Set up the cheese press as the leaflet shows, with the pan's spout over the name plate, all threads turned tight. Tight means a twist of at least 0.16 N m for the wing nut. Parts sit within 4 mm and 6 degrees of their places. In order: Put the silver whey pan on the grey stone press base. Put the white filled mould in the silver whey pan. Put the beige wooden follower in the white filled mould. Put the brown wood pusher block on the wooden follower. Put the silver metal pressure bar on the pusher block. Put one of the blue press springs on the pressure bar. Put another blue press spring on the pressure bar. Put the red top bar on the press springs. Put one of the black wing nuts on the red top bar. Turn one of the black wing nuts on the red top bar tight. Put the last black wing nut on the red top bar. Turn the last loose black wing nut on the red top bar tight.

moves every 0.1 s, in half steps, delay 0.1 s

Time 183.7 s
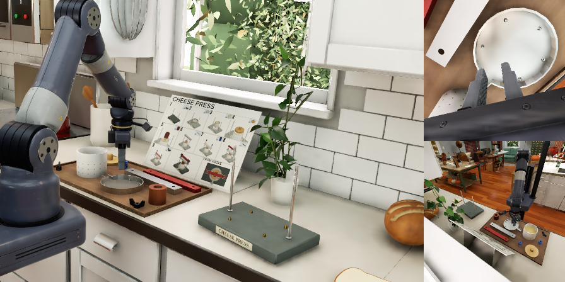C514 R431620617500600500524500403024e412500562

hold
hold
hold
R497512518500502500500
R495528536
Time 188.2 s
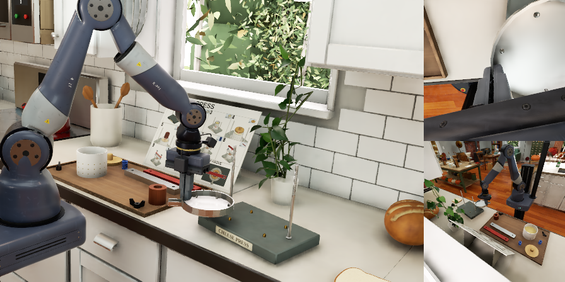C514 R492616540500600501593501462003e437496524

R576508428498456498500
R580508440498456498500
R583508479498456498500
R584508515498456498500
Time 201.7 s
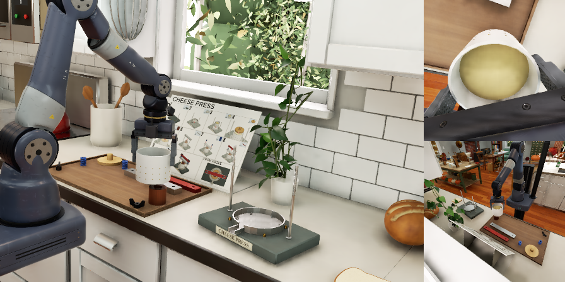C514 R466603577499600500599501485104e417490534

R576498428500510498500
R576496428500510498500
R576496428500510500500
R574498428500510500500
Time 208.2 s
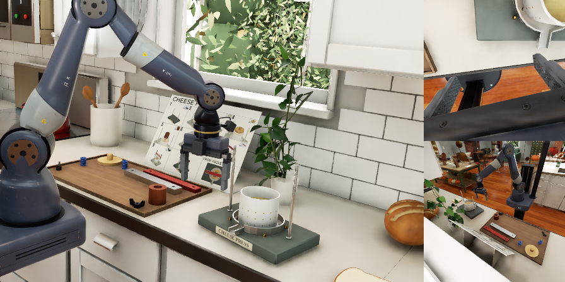C514 R496602541500600500586500450110e429492525

R441510588502502502500
R441510588502502502500
R441510588500504500500
R441510588
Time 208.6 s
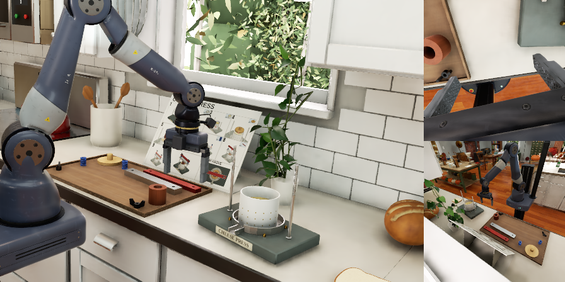C514 R483604560500600500585500448110e425492531

R439512590502502500500
R443510588502504502500
R441510590
R443510588502502500500
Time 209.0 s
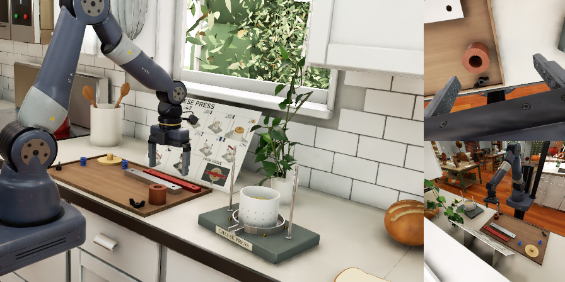C514 R468607583500600499584500445110e422493540

R441510590502502500500
R441510590502504500500
R441512588
R441510588502502502500
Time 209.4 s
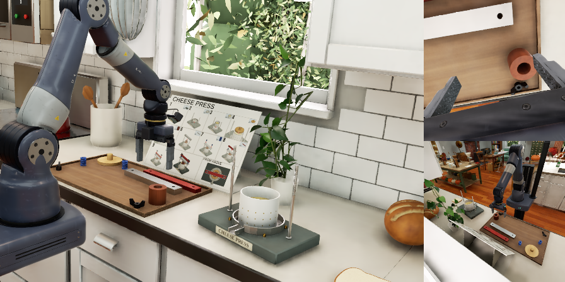C514 R457609600501600500582499443110e419496550

R443510588502502502500
R443510588502504500500
R443510586
R441510586502502500500
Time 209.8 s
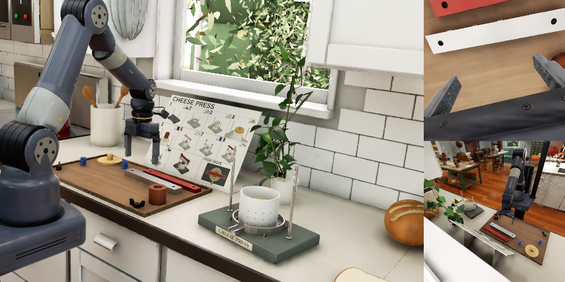C514 R443612622500600500581500441110e416501562

R441510588500502502500
R443510586500504502500
R443510586
R441510586502502500500
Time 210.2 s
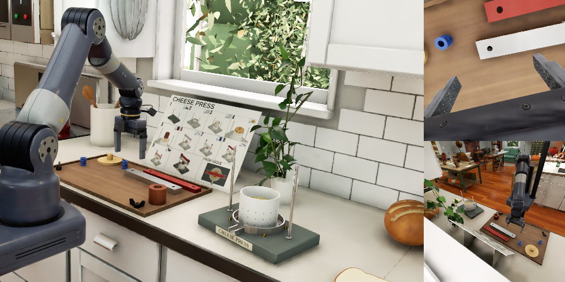C514 R430615642500600499580500440110e411509574

R441510586502502500500
R441510586502504500500
R443508584
R445508582502502500500
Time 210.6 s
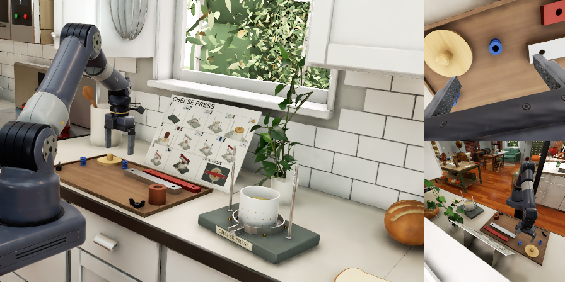C514 R417617662500600499578499438110e406522587

R452508571
R460506555502502502500
R481502527
R496500508
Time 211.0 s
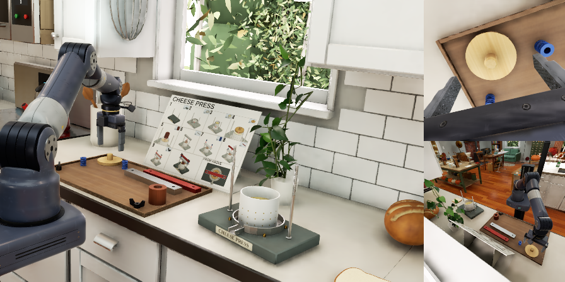C514 R409619674500600500578500437110e402533594

R500498498
hold
hold
hold
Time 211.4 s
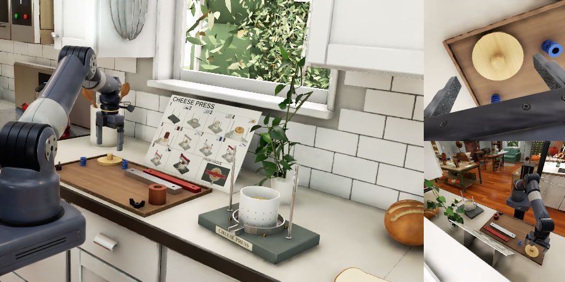C514 R409619675500600500578500437110e402533594

R502496496
R504496496
hold
hold
hold
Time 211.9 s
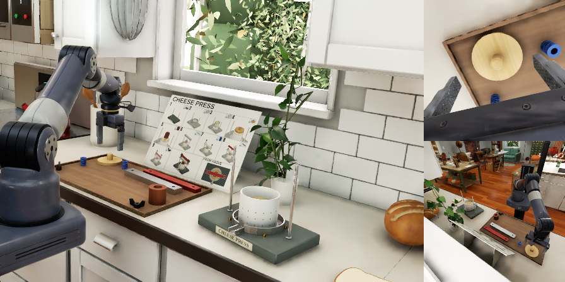C514 R409619675500600500578501437110e402533594

R502514494500500500460
R504530490500500500460
R504538490500500500460
R502534494500500498460
R500526496500500498460
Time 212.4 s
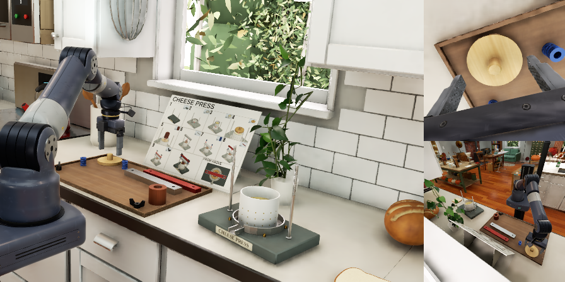C514 R410625673500600500578500437085e403535595

R500520498500500500464
R502510498
hold
R500498496
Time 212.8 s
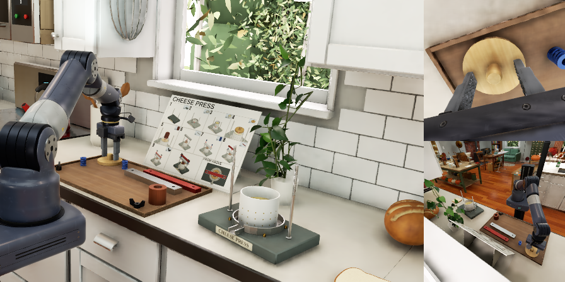C514 R410629674500600500578500437045e403536596

hold
R500498498500500500460
R500498498500500500460
R500498498500500500464
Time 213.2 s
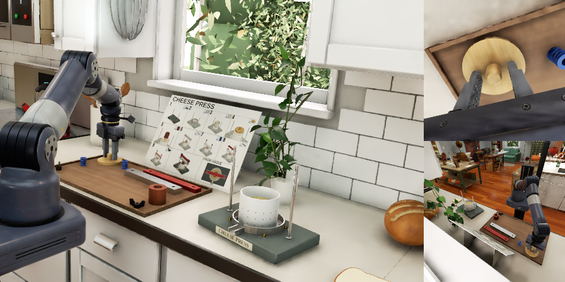C514 R410629674500600500578500437031e403536596

hold
hold
hold
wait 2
R500476496
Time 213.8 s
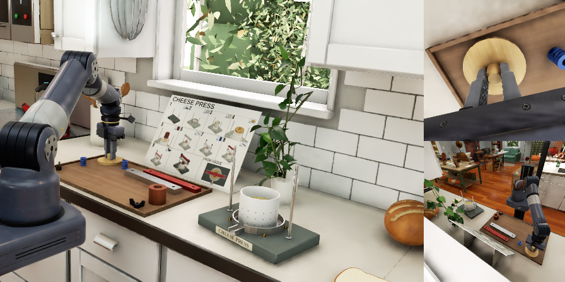C514 R410629673500600499578500437021e403536596

R504454490500502500500
R517434474
R531426457500502500500
R544432439
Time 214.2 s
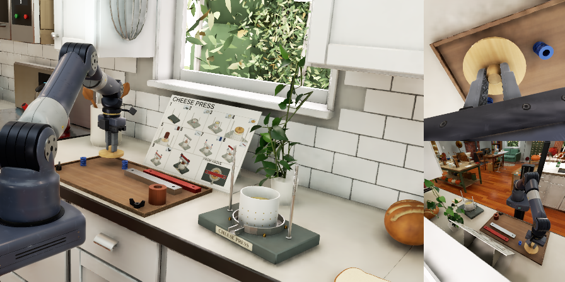C514 R415615667500600500577500436021e404526590

R554450426500502500500
R560464420
R563472416500502500500
R565478414
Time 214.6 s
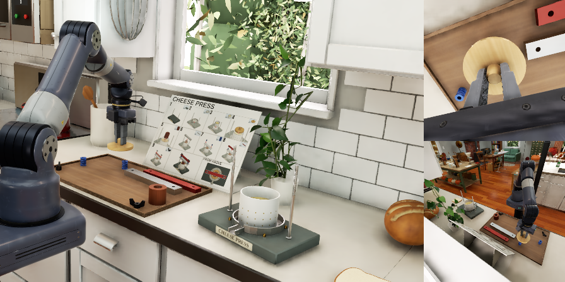C514 R428608649500600501576501435021e409512577

R565484412498502500500
R565488412
R565488412500502500500
R565488412500502500500
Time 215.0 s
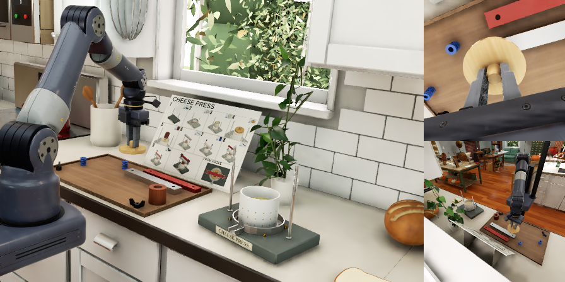C514 R442605630500600501575501434021e414503565

R565490412498502500500
R565490412498502498500
R565490414500502498500
R565490414500502500500
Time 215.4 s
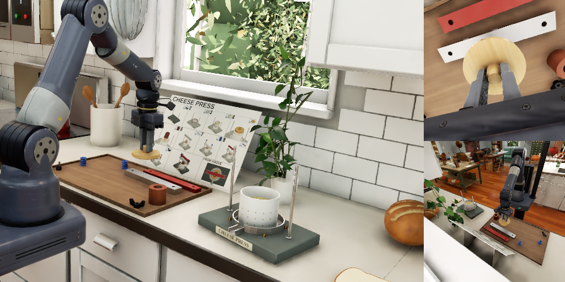C514 R455604614500600501574500433021e418497553

R565490414498502500500
R565488412498502500500
R563488412500502500500
R565490412500502498500
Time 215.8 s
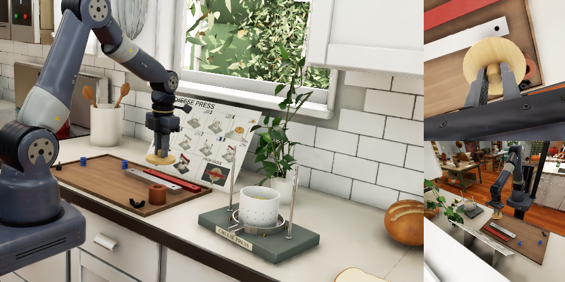C514 R470601592499600501573501432021e422494543

R565490414498502498500
R565490414498504500500
R565490414
R565490414
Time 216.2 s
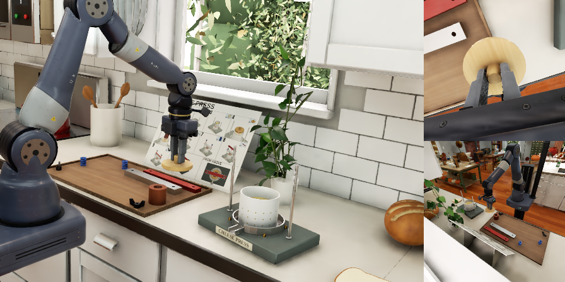C514 R483599576499600500572501430021e426493536

R563490414
R565490414500502498500
R565490414500504498500
R565490414
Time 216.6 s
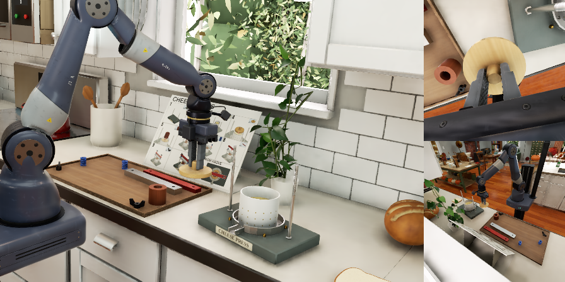C514 R499597554500600501570501429021e431494529

R565490416498502500500
R569490418
R570490420498502500500
R574490426
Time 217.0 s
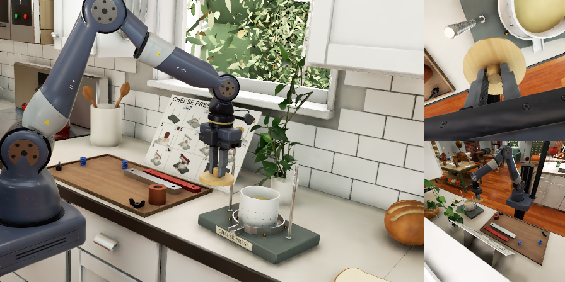C514 R512595538499600500570500428021e439497523

R580490440500502498500
R587494475
R586498511500502500500
R569512530498502500500
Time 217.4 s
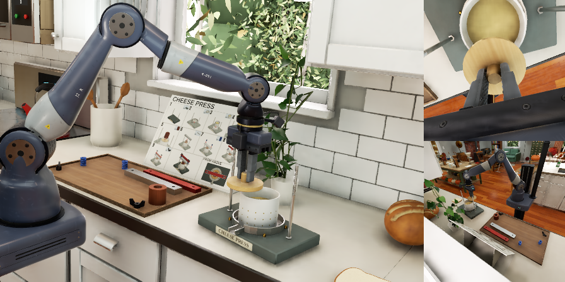C514 R531594532499600500569501427021e453506522

R543522533
R519516523500502498500
R504504508
hold
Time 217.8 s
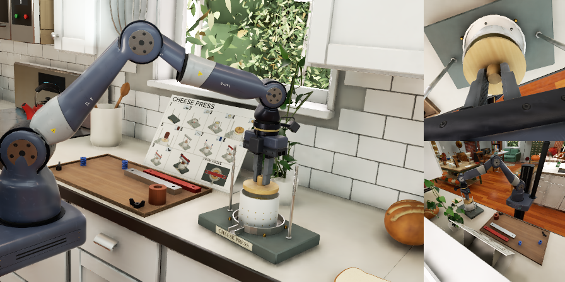C514 R537598537500600500568500426021e458512524

hold
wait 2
R496500500
hold
hold
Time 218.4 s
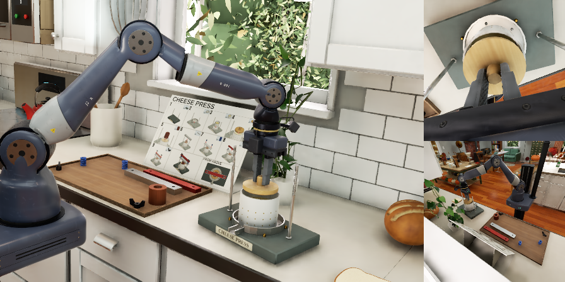C514 R537598537500600500568500426021e458511524

hold
R498500500
R498504500
R496508498
R496510498
R498510500
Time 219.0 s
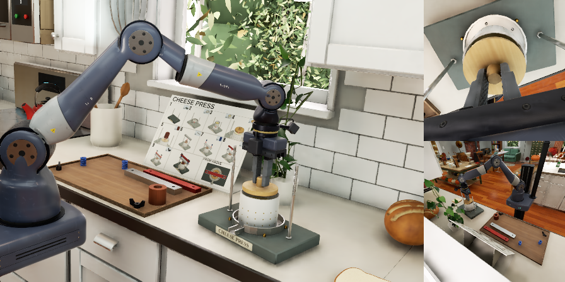C514 R537599537500600500568500426021e458512524

R500510500
R498510500
R498508500
R496510498
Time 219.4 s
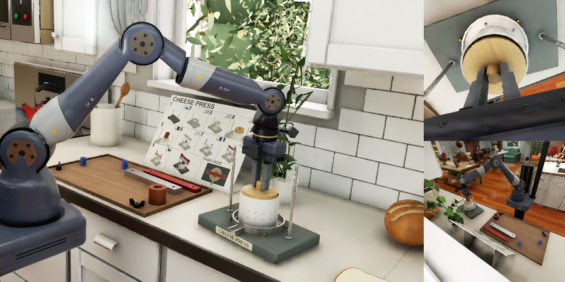C514 R537602537500600500568500426021e459512524

R496510498
R498508498
R498510500
R496510500
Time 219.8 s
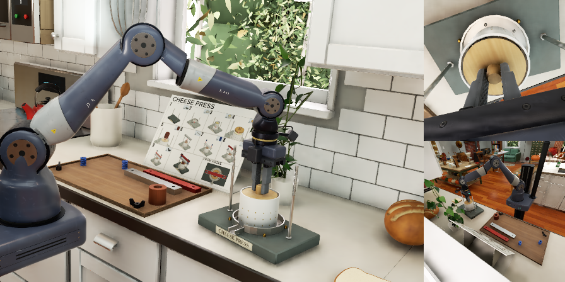C514 R537605537500600500568500426021e460513524

R496510500
R498508500
R498510498
R498510498
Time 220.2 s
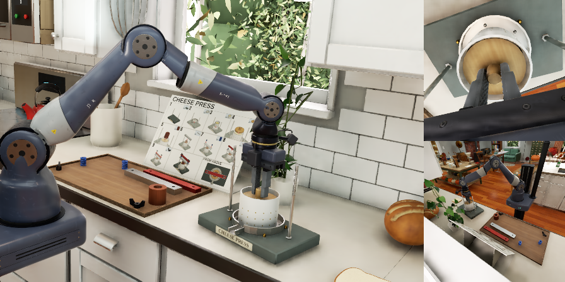C514 R537607537500600500568500426021e461514525

R496508500
R498498500
hold
hold
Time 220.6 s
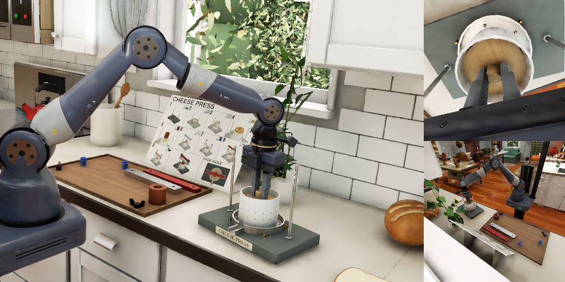C514 R537608537500600500568500426021e461514525

hold
hold
hold
R498498500500500500513
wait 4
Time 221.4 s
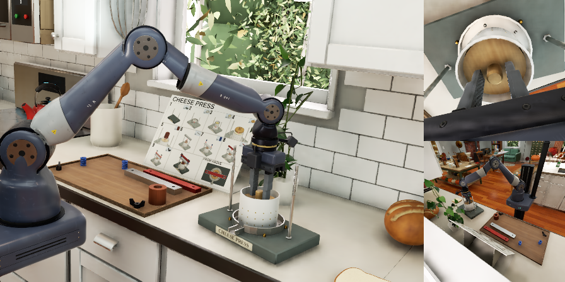C514 R537608537500600500568500426034e461514525

hold
R498478498500500500534
R494458496
R475450477
R451456460
R427476466
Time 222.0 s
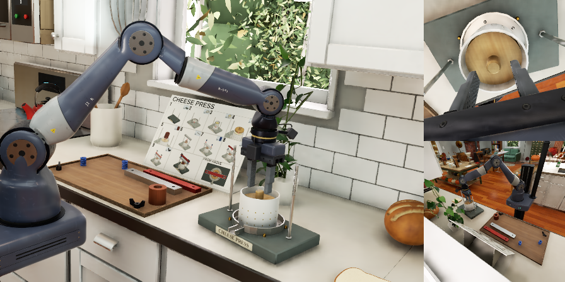C514 R532599532500600500568500427062e454508522

R412500483
R408514513500502500500
R411520541
R416522559
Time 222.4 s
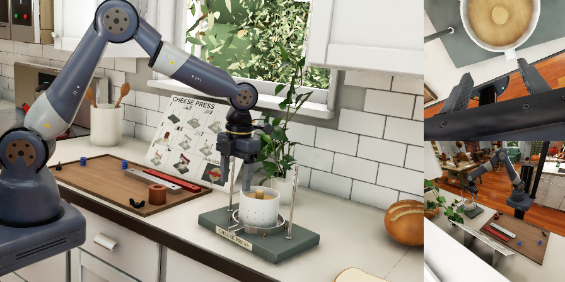C514 R512601535500600500567500426068e441498522

R420522566
R422522568
R424522570502502500500
R428520570
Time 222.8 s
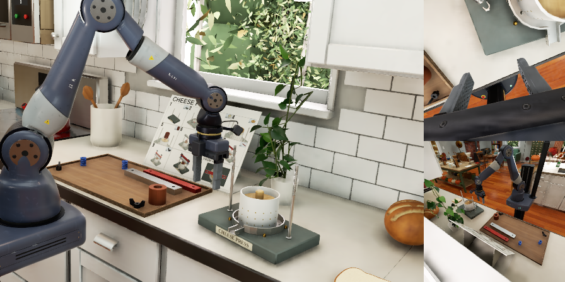C514 R495606550501600500567500425068e433494528

R426522572
R426522572
R426522572
R428522570
